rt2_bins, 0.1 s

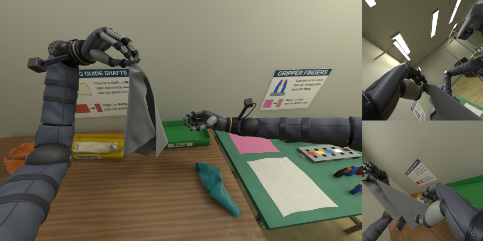R 512 -35 1119, -38 92 -10, 92 38 5, 40, tips 15 19 124, 21 75 125, 4 74 125, -12 75 122, -28 77 109. L 486 132 1333, -12 -85 -51, 24 48 -85, 0, tips 15 -46 121, 21 -59 126, 3 -54 125, -13 -51 122, -27 -54 110. Base. Head 0 34. Camera 139 0 1386, 83 0 -56, 0 -100 0

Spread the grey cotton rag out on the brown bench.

0 128 128 128 128 128 128 148 128 128 128 128 128 128 128 128 128 128 128 128 128 128 128 128 128 128 128 128 128 255 128 128 128 128 128 128 128 128 128 128 128 128 128 128 128 127 128 129 128 128
